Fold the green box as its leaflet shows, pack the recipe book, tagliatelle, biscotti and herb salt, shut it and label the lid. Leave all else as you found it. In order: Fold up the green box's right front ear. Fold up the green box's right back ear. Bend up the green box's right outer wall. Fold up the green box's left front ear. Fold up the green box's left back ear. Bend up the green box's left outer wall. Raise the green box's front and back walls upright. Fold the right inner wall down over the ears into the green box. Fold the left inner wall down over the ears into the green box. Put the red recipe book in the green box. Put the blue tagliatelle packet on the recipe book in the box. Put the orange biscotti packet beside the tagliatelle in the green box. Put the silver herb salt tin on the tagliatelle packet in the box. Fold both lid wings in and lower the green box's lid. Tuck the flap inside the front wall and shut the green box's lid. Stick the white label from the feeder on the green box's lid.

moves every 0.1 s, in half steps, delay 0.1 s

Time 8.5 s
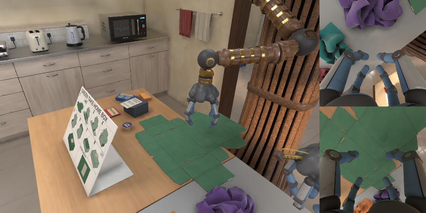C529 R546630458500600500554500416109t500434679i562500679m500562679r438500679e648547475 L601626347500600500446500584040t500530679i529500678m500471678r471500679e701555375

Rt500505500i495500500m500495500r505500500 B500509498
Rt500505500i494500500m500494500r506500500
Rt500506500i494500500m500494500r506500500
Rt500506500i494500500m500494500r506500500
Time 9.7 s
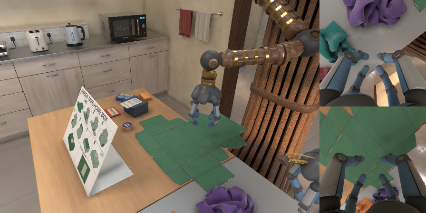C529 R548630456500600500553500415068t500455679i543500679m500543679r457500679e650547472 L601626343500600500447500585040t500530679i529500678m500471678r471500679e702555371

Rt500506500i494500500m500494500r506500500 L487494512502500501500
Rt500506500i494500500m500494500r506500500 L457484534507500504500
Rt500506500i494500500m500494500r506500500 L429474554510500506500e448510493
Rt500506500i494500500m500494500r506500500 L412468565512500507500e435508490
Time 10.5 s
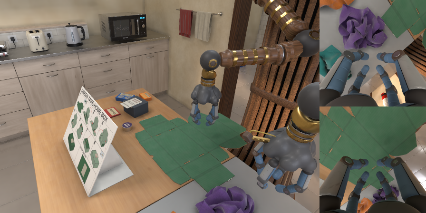C529 R547630456500600500553500415040t500470679i529500679m500529679r471500679e650547472 L576618361492599512448485584040t500530679i529500678m500471679r471500679e684558368

Rt500506499i494500499m500494499r506500499 L406466568515500510500e426504501
Rt500505500i494500500m500494500r506500500 L406468568515500510500e424502504
Rt500504500i495500500m500495500r505500500 L407468570513498511500e425500505
Rt500504500i495500500m500495500r505500500 L407466570513498511500e425498507
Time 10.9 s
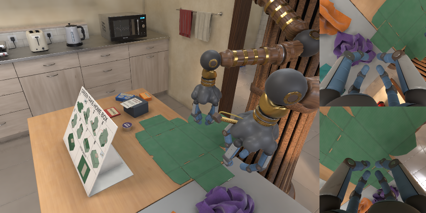C529 R548630456500600500553500415026t500477678i522500679m500522679r478500679e650547472 L554611376486596524449472581040t500530679i529500679m500471679r471500679e667559368

Rt500505500i494500500m500494500r506500500 L407466570515500510500e424496510
Ri494500500m500494500r506500500 L406468568515500510500e424494512
Rt500505501i494500500m500494500r506500500 L414470564513500511500e431494514
Rt500505500i494500499m500494499r506500499 L428474554511500510500e443494513
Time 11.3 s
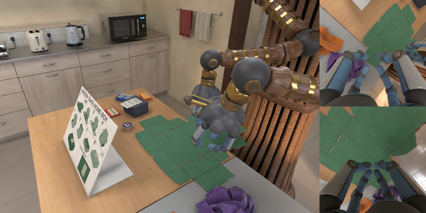C529 R548630456500600500553500415015t500482679i516500679m500516679r484500679e650547472 L533604391480592534451460577040t500530679i529500679m500471679r471500679e650557370

Rt500505500i494500500m500494500r506500500 L450482538506498507500
Rt500506499i494500499m500494499r506500499 L478490518503498505500
Rt500506499i494500499m500493499r506500499
Rt500507499
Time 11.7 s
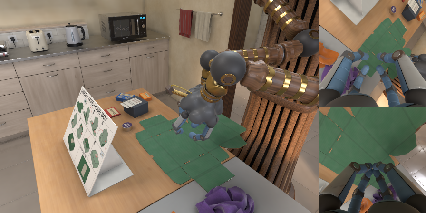C529 R547630456500600500553500415006t500487680i512500680m500512680r488500680e650547472 L521600399476589540452454575040t500530679i529500679m500471679r471500679e641556372

Rt500503499m500495498
Rt500506497i490500495m500490495r510500495
Rt500507496
Rm500490495
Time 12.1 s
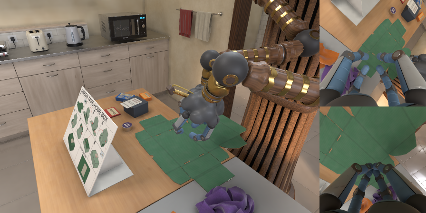C529 R548630456500600500553500415004t500488681i511500681m500511681r489500681e650547472 L521600399475588540453453574040t500530679i529500679m500471679r471500679e641557372

R498498501498502501500
R494496500498504501500t500506497
R489494499498504501500e487506499
R485492498497506503500i491499495r509499495e486510502
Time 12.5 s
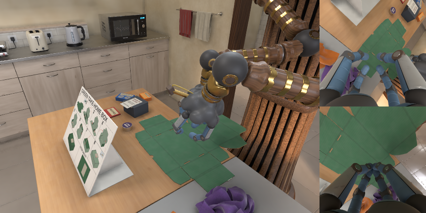C529 R547629455500600500552500414003t500488680i511500681m500511681r489500681e650547471 L521600399475588540453453574040t500530679i529500679m500471679r471500679e641557372

R483490498497510503500m501491495e485508498
R479488497494510502500e481510497
R474488495494512502500e477512498
R471486493493514504500t500506496i492499495m500492495r508500495e475512500
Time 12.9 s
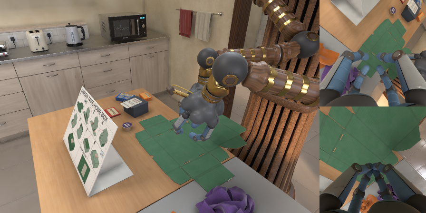C529 R543627454498600497546498411003t500488680i511499681m500511681r489500681e647549472 L521600399475588540453453574040t500530679i529500679m500471679r471500679e641557372

R467484494493514504500e475512500
R465482493490516503500t500505497r508500496e471514499
R463482491490518503500t500505497i492499496e469516500
R461480492490520503500e467518500
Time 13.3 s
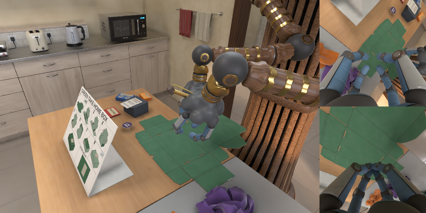C529 R535624451496600492536494407003t500488680i511499680m500511680r489500680e642552472 L521600399475588540453453574040t500530679i529500679m500471679r471500679e641557372

R459476492488520503500e468518502
R457474493488520503500r507500496e464520505
R456474491488522503500i493499496m501493496r507499496e462520506
R455474493486524504500t500505497e460522506
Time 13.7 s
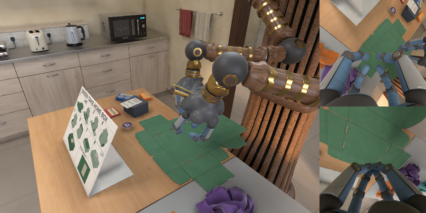C529 R526619448492599485521487403003t500488680i511499680m500511680r489499680e635556472 L521600399475588540453453574040t500530679i529500679m500471679r471500679e641557372

R455472493486524502500e459524509
R455470493486522502500e455524510
R455470493485522500500e456524512
R459470494485524498500t500505497m500493496e454524514
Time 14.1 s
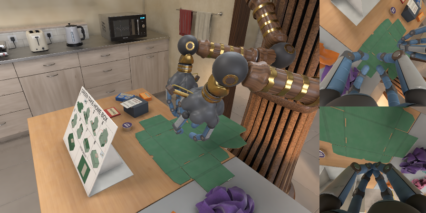C529 R515613445488597478503479402004t500488680i511499680m500511680r489499680e627561474 L521600399475588540453453574040t500530679i529500679m500471679r471500679e641557372

R460470496485524498500i493499496r506500496e455524518
R462470498485524498500e454526521
R464470497482524496500m500494496e454528523
R466470497482522496500e451528527
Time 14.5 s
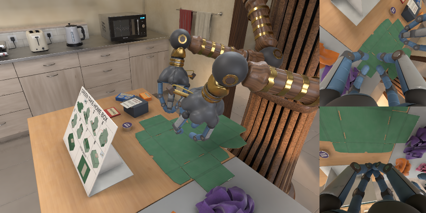C529 R505606443485594470482468407003t500488679i511499680m500511680r489499680e614568479 L521600399475588540453453574040t500530679i529500679m500471679r471500679e641557372

R467470499484520496500t500504497i494499496e451528532
R471470499484518494500e449528534
R475470498482514494500e450530536
R481468497483506498500e453528540
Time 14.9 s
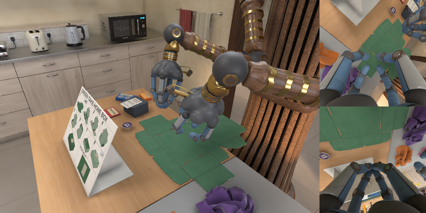C529 R499600442483592463468460414004t500487679i511499679m500511679r489499680e606573485 L521600399475588540453453574040t500530679i529500679m500471679r471500679e641557372

R484464496484498502500e455526541
R488460493483490507500t500501500i499500500m500499500r501500500e457524540
R491456490484482510500t500502500e459522540
R495454489485476514500e461520541
